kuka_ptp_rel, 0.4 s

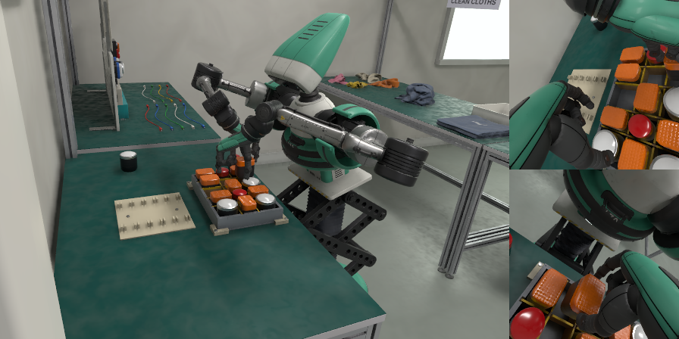R joints 127 21 -97 102 145 -91 -97, 343 13 116, 0 0 -100, -100 9 0, 36, tips 16 13 125, 15 82 125, 7 45 63, -11 43 56, -22 42 51. L joints 135 73 -98 129 104 -63 8, 449 150 146, 0 0 -100, -65 76 0, 47, tips 15 -4 124, 14 -88 125, 6 -44 74, -10 -40 66, -21 -39 60. Torso joints 126. Camera 864 1050 590, -43 -81 -40, -89 45 5

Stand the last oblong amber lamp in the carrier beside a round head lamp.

R: PTP_REL {A1 -2.69, A2 -0.18, A3 -3.13, A4 1.32, A5 -3.37, A6 3.60, A7 -1.63}
R: GRIP(20.0)
R: SET_thumb({thumb_x 0.1, thumb_y -1.5, thumb_z 0.1})
R: SET_index({index_x -0.4, index_y 1.4, index_z 0.0})
L: PTP_REL {A1 0.21, A2 0.03, A3 0.19, A4 0.01, A5 0.18, A6 -0.20, A7 0.03}
SET_torso({t1 -1.1})
